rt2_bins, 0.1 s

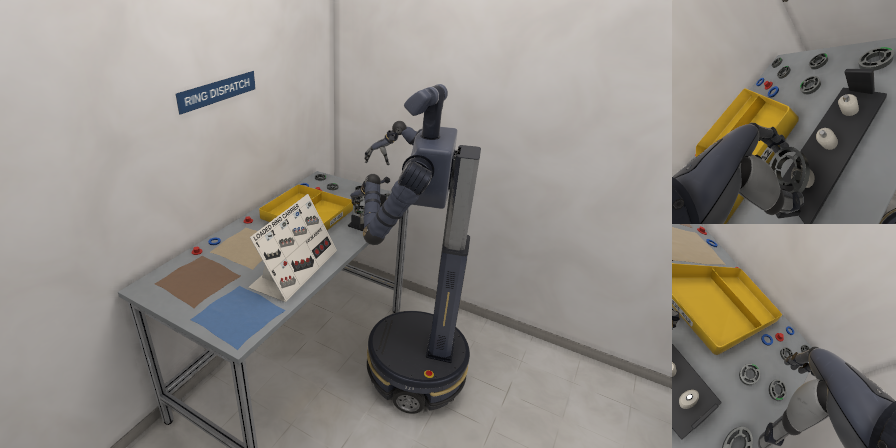R 359 -438 231, 0 0 -100, 100 0 0, 96, tips 15 -12 123, 21 106 124, 4 106 125, -13 107 122, -28 104 102. L 370 -160 92, -1 0 -100, -77 64 1, 63, tips 15 -7 125, 24 -85 125, 6 -86 125, -10 -42 56, -22 -42 51. Base. Camera -130 1869 1246, 26 -82 -51, -95 -30 0

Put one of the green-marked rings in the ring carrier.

0 128 128 128 128 128 128 0 128 128 128 128 128 128 128 128 128 128 128 128 128 128 128 128 128 126 128 128 128 125 128 128 128 128 128 128 128 128 128 128 128 128 128 128 128 128 128 128
